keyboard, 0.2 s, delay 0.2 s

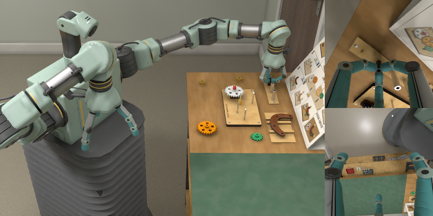R -163 852 968, 0 100 0, 59 0 81, 142, tips 0 -82 147, 71 41 147, -71 41 147. L 440 1139 1593, 0 100 0, 93 0 -36, 9, tips 0 12 132, 11 -6 132, -11 -6 132. Base. Camera 1163, 0 63 78, 100 1 0

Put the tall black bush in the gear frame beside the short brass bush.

L> a14 r26 s16 x9
